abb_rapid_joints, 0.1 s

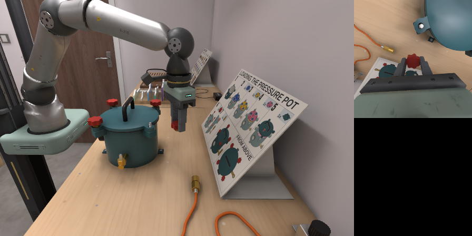R joints 32 41 17 67 -11 74 -43, 620 -244 146, 0 0 -100, -45 89 0, 36. Torso joints 480. Base. Camera 619 -741 396, 0 91 -42, 100 1 1
MoveAbsJ [32.5,40.9,17.2,66.8,-11.5,73.8,-42.7], vmax, fine, tool0;
g_MoveTo 36.2;
Set_torso [480.0];
Set_base [0.0,0.0,0.0];

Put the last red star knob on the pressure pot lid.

MoveAbsJ [37.8,38.4,23.9,69.5,-14.8,75.4,-62.4], vmax, fine, tool0;
g_MoveTo 0.0;
Set_torso [481.2];
